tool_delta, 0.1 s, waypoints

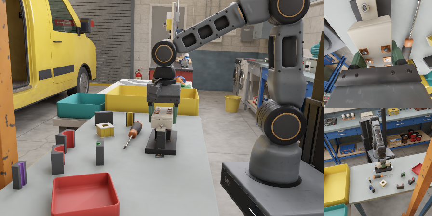R 11 218 821, 1 100 -1, -100 1 8, 57. Base. Camera 298, 1 22 97, 100 -4 0

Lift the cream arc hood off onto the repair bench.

R500500494500500500490
